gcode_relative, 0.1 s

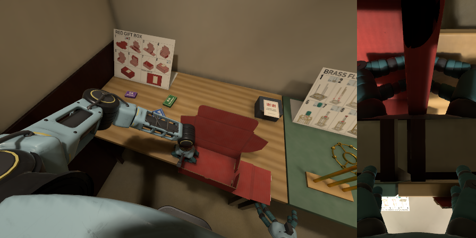R 315 -338 731, 85 -1 -52, 1 100 0, 112, tips 19 -66 131, 19 66 131, -19 66 131, -19 -66 131. L 394 92 756, 0 0 -100, 1 100 0, 4, tips 19 10 107, 19 -10 106, -19 -10 106, -19 10 106. Base. Head 20 54. Camera 119 24 1474, 55 20 -81, 34 -94 0

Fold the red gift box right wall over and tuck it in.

T2 G91 G1 X0.0 Y0.0 Z0.0 A0.0 B0.0 C0.0 S0.0
